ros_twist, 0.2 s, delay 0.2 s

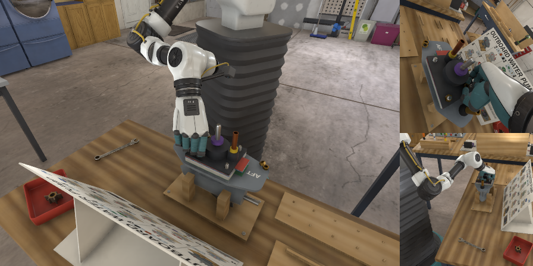R 415 -440 189, 0 0 -100, 94 -34 0, 2, tips 18 34 106, 18 59 107, 7 44 71, -10 40 64, -21 39 58. Base. Camera 781 -631 562, -70 38 -61, 47 88 1

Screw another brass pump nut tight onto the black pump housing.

twist: {linear: {x: 0.000, y: 0.000, z: 0.000}, angular: {x: 0.00, y: 0.00, z: 0.00}}
gripper: {position: 0.000}
thumb: {thumb_x: 0.000, thumb_y: 0.000, thumb_z: 0.000}
index: {index_x: 0.000, index_y: 0.000, index_z: 0.000}
middle: {middle_x: 0.000, middle_y: 0.000, middle_z: -0.009}
ring: {ring_x: 0.000, ring_y: 0.000, ring_z: -0.008}
little: {little_x: -0.002, little_y: 0.000, little_z: -0.008}
cmd_vel: {linear: {x: 0.000, y: 0.000}, angular: {z: 0.00}}
